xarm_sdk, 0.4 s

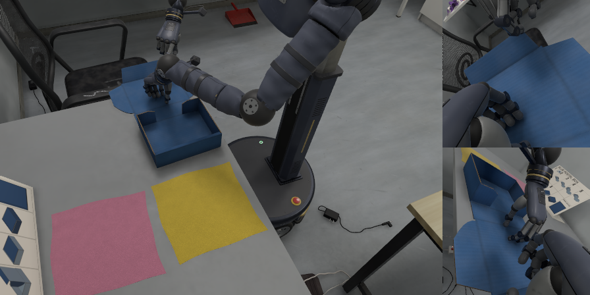R 371 -242 860, 14 21 -97, 52 82 25, 21, tips 17 22 106, 17 72 108, 6 44 74, -10 40 66, -21 39 60. L 445 -97 819, -1 5 -100, -22 97 5, 29, tips 15 -25 125, 21 -70 125, 4 -69 125, -13 -69 121, -28 -70 109. Base. Camera 621 798 1633, -27 -58 -77, -93 36 6
right.set_servo_cartesian([370.6, -242.2, 859.9, 165.3, 0.3, 147.4])
right.set_gripper_position(188)
right.move_thumb(16.6, 21.7, 105.9)
right.move_index(16.7, 72.4, 107.6)
right.move_middle(6.2, 43.6, 74.1)
right.move_ring(-9.8, 40.2, 65.9)
right.move_little(-21.4, 38.9, 59.6)
left.set_servo_cartesian([444.8, -97.0, 818.6, 177.3, -0.1, -167.1])
left.set_gripper_position(257)
left.move_thumb(14.6, -25.3, 124.8)
left.move_index(21.4, -69.8, 125.5)
left.move_middle(3.7, -68.7, 124.9)
left.move_ring(-12.7, -69.1, 121.1)
left.move_little(-27.8, -70.4, 108.9)
base.move(0.0, 0.0, 0.0)

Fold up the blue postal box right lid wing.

right.set_servo_cartesian([347.6, -237.0, 857.0, 164.1, 0.2, 138.8])
right.move_thumb(16.5, 21.5, 105.9)
right.move_middle(6.2, 43.6, 73.5)
right.move_ring(-9.9, 40.2, 66.0)
right.move_little(-21.2, 38.9, 59.7)
left.set_servo_cartesian([443.4, -93.9, 808.1, 175.9, 0.0, -167.1])
left.set_gripper_position(289)
left.move_thumb(14.6, -25.4, 124.8)
left.move_index(21.2, -76.8, 126.5)
left.move_middle(3.7, -68.8, 124.8)
left.move_ring(-12.6, -69.1, 121.1)
left.move_little(-27.7, -70.3, 109.2)
